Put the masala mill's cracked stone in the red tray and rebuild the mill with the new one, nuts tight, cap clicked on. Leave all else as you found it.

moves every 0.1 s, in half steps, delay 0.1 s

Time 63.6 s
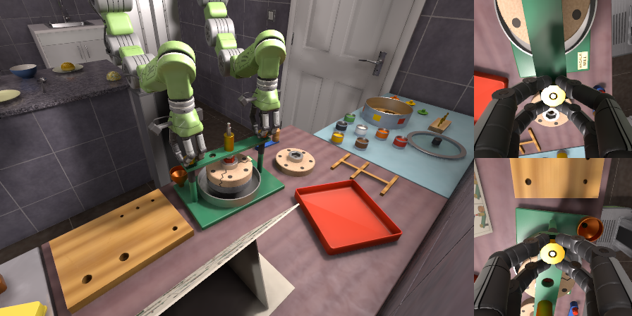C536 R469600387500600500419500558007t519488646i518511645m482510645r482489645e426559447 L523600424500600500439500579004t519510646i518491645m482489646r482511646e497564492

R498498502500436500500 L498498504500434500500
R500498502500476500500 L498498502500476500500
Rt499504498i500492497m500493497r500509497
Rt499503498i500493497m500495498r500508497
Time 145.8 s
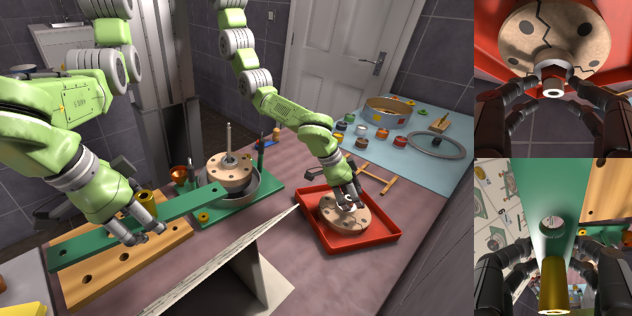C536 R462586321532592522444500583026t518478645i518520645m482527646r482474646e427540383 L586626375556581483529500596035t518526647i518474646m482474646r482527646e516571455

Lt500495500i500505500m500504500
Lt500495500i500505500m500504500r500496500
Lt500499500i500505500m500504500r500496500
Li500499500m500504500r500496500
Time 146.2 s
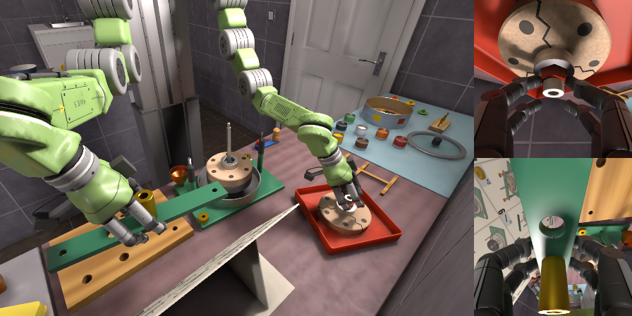C536 R462586321532592522444500583026t518478645i518520645m482527646r482474646e427540383 L586626375556581483529500596028t518522647i518478647m482479646r482522646e516571455

Li500500499m500504500r500496500
Lm500504500r500496500
Lm500504500r500496500
Lm500504500r500496500
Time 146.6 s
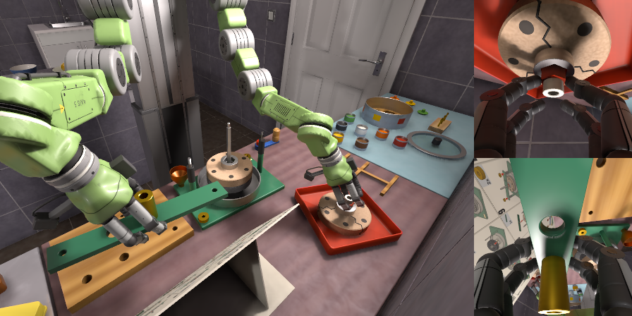C536 R462586321532592522444500583026t518478645i518520645m482527646r482474646e427540383 L587626375556581483529500596029t518522647i518477646m482483646r482517646e516571455

Li500499500m500504500r500496500
Lm500504500r500496500
Lm500504500r500496500
Lm500504500r500496500
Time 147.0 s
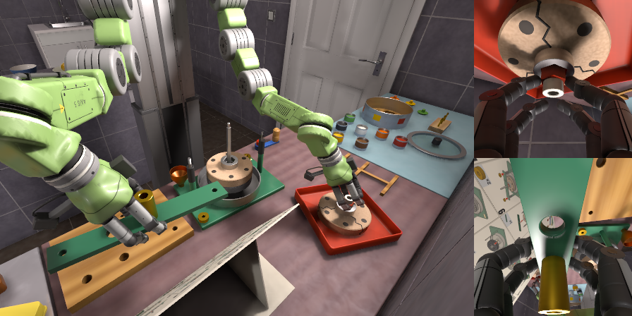C536 R462586321532592522444500583026t518478645i518520645m482527646r482474646e427540383 L586626375556581483529500596030t518522647i518477646m482488646r482512646e516571455

Lm500505500r500496500
Lm500505500r500495500
Lm500505500r500495500
Lm500504500r500495500
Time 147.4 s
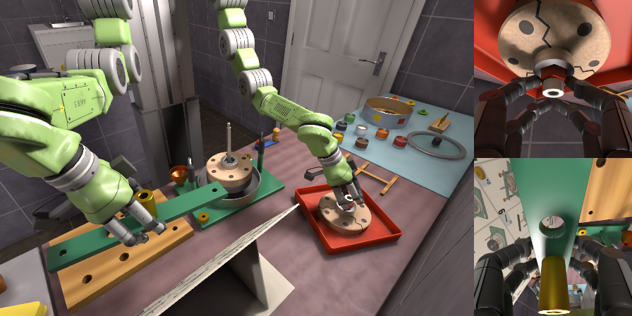C536 R462586321532592522444500583026t518478645i518520645m482527646r482474646e427540383 L587626375556581483529500596030t518522647i518477646m482493647r482508647e516571455

Lt500495499i500506499m500505498r500496498
Lt500488496i500515496m500513493r500487493
Lt500483494i500523492m500521488r500480488
Lt500483493i500523491m500521488r500479488
Lt500482493i500523491m500522488r500479488
hold
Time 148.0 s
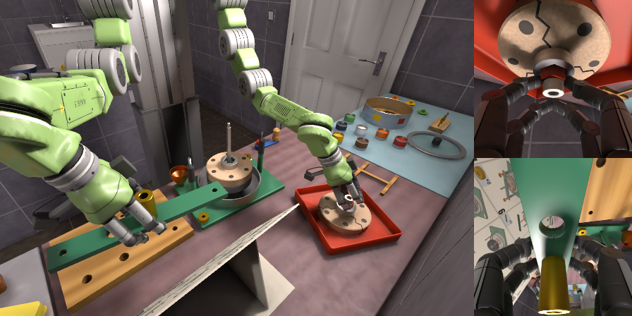C536 R462586321532592522444500583026t518478645i518520645m482527646r482474646e427540383 L587627375556581483529500596024t518519646i518479646m482495646r482505645e516571455

hold
hold
hold
L498494504
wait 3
R483484491 L500484506
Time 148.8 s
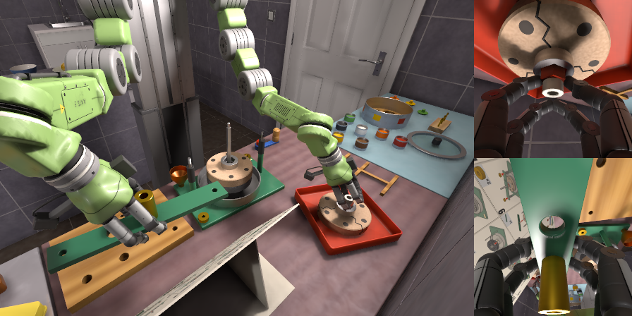C536 R462586321532592522444500583026t518478645i518520645m482527646r482474646e427540383 L586626375556581483529500596024t518519647i518479646m482495646r482505645e516571455

R470478478 L498468504
R462480468 L492448503
R460490467t500512496i501483493m501469486r501531486 L484432501500502500500
R462498468 L470418496500510500500
